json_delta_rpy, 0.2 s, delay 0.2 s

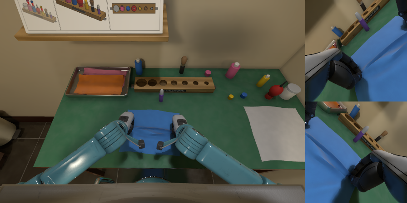R 359 -97 773, 1 0 -100, 100 -6 1, 0, tips 16 42 120, 20 55 122, 5 58 121. L 371 96 774, 1 0 -100, -100 6 -1, 0, tips 17 -45 119, 20 -55 122, 5 -59 124. Base. Head 0 57. Camera 133 0 1361, 54 0 -84, 0 -100 0

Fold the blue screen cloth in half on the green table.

{"right": {"thumb": {"thumb_x": 0.1, "thumb_y": 2.8, "thumb_z": -1.4}, "index": {"index_x": -0.1, "index_y": -3.0, "index_z": -1.2}, "middle": {"middle_x": -0.2, "middle_y": -2.5, "middle_z": -0.4}}, "left": {"thumb": {"thumb_x": -0.1, "thumb_y": -1.0, "thumb_z": -0.7}, "index": {"index_x": -0.1, "index_y": 3.0, "index_z": -1.1}, "middle": {"middle_x": -0.1, "middle_y": 2.7, "middle_z": -0.2}}}
